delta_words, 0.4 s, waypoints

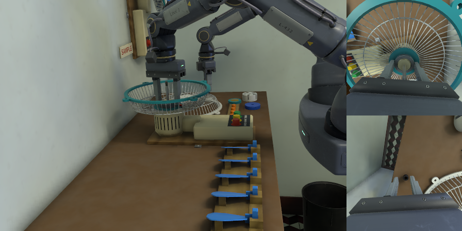R 125 374 1493, 0 100 0, 15 0 -99, 32. L -38 288 1024, 0 100 0, -88 0 47, 54. Base. Camera 407, -2 31 95, 100 8 0

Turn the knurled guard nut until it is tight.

L right 2 down 1 near 1 cw 13 close 10 B500500500
